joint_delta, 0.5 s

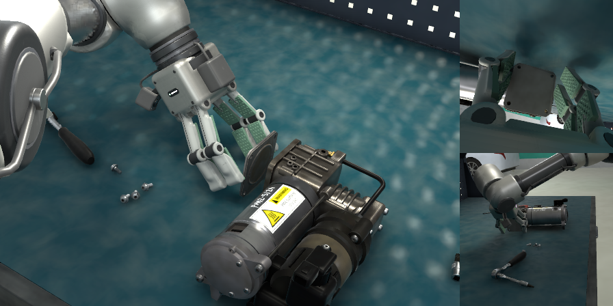R joints -75 77 37 -33 91 -55, 635 557 39, 44 -48 -76, 70 71 -5, 69. Camera 475 -115 576, 17 78 -61, 98 -19 3

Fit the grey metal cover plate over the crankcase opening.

R525462586496454500488
